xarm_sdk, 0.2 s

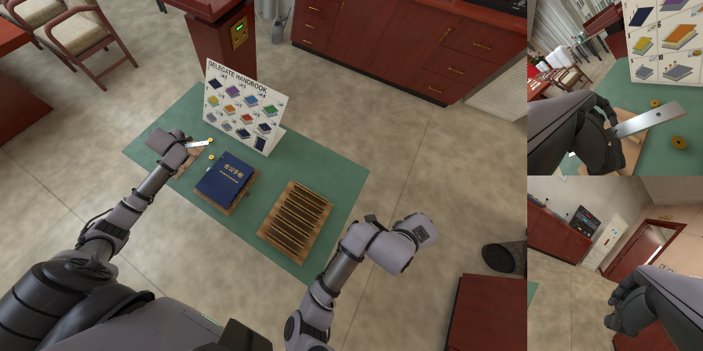R 477 -336 224, 31 -26 -91, 70 -59 41, 15, tips 15 31 125, 22 61 125, 5 62 125, -12 62 121, -31 63 110. L 447 525 107, 2 -6 -100, -67 -74 3, 9, tips 15 -29 108, 22 -60 110, 5 -45 63, -12 -43 55, -28 -40 51. Base. Camera 212 25 807, 35 17 -92, 43 -90 0
right.set_servo_cartesian([477.1, -336.0, 223.5, 156.0, -0.2, 50.0])
right.set_gripper_position(134)
right.move_thumb(15.2, 31.4, 124.8)
right.move_index(21.7, 61.3, 125.5)
right.move_middle(5.0, 61.8, 125.5)
right.move_ring(-12.1, 62.1, 121.5)
right.move_little(-31.4, 62.9, 109.5)
left.set_servo_cartesian([447.5, 524.9, 106.9, 178.1, -3.1, -42.1])
left.set_gripper_position(77)
left.move_thumb(15.0, -28.6, 107.9)
left.move_index(22.0, -59.8, 109.5)
left.move_middle(5.0, -44.6, 63.1)
left.move_ring(-11.8, -42.6, 55.4)
left.move_little(-27.8, -40.2, 51.2)
base.move(0.0, 0.0, 0.0)

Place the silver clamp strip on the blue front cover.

right.set_servo_cartesian([477.1, -336.0, 223.4, 156.0, -0.3, 50.0])
right.move_thumb(15.2, 31.5, 124.7)
right.move_index(21.5, 61.5, 125.5)
right.move_middle(5.0, 62.4, 125.4)
right.move_ring(-12.2, 61.2, 121.1)
right.move_little(-31.2, 62.9, 109.5)
left.set_servo_cartesian([439.7, 483.7, 101.9, 178.2, -2.0, -27.6])
left.set_gripper_position(0)
left.move_thumb(15.6, -35.1, 105.8)
left.move_index(22.1, -53.1, 106.4)
left.move_middle(5.0, -44.6, 63.0)
left.move_ring(-11.6, -42.6, 55.3)
left.move_little(-27.4, -39.5, 50.8)
